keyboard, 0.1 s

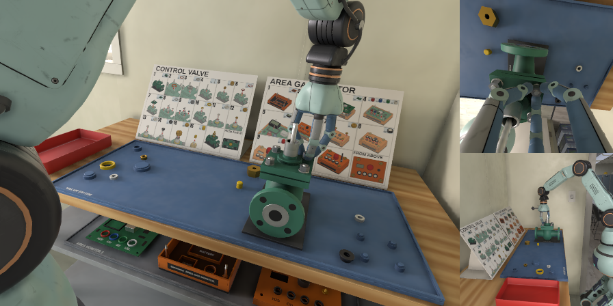R 188 217 518, -1 100 0, 74 1 -67, 14, tips 0 -15 147, 13 8 147, -13 7 147. Base. Camera 1238, 3 41 91, 100 -6 0

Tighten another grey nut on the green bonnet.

> x14 thumb 0 13 -7 index -15 -8 -9 middle 15 -8 -10
